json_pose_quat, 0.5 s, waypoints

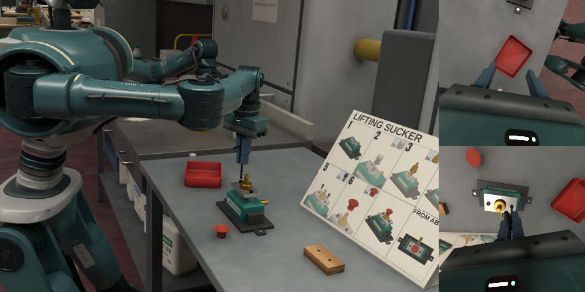R 455 62 148, -1 1 -100, -70 71 1, 4. L 350 276 188, 8 -19 -98, -91 -42 0, 64. Base. Camera 417 -1061 547, -2 95 -31, 100 4 5
{"right": {"position": [0.455, 0.062, 0.148], "rotation": [0.002, 0.381, -0.925, -0.006], "gripper": 0.004}, "left": {"position": [0.350, 0.276, 0.188], "rotation": [0.058, 0.837, -0.538, 0.086], "gripper": 0.064}, "base": [0.000, 0.000, 0.000]}

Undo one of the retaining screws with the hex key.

{"right": {"position": [0.455, 0.064, 0.149], "rotation": [0.005, -0.190, -0.982, -0.003], "gripper": 0.000}, "left": {"position": [0.350, 0.277, 0.188]}}
